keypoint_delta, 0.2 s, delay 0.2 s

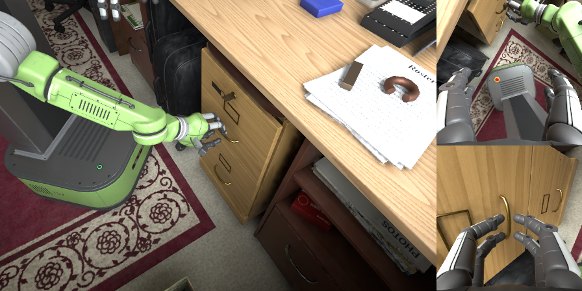R 31 645 495, 65 63 42, -53 78 -33, 14, tips 18 -15 147, 18 15 146, -18 15 147, -18 -15 146. L -196 355 655, 9 97 -23, -44 -17 -88, 126, tips 18 74 147, 18 -74 147, -18 -74 147, -18 74 147. Camera 736, 4 82 57, 100 -5 0

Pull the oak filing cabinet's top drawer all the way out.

R521520514502498500497504497t500501500i500500500m500500500r500500500 L500500500
